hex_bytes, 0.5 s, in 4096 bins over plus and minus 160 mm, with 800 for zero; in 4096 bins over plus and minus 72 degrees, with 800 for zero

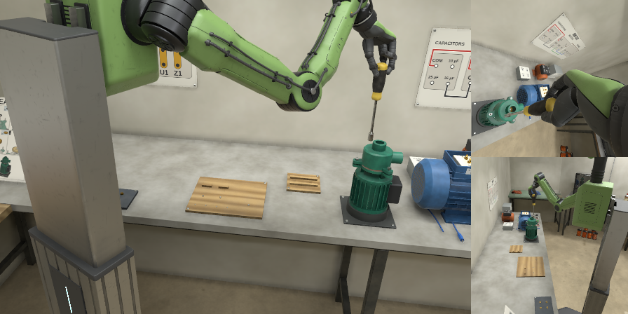R 404 304 1117, 20 94 -28, 81 0 59, 21, tips 15 27 124, 23 65 126, 4 63 125, -10 42 56. Base. Camera 767, 1 46 89, 100 -2 0

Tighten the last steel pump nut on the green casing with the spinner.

5158E38FF8588078D4EFB7F37FF8008008008008008008007FF8157FB800800800
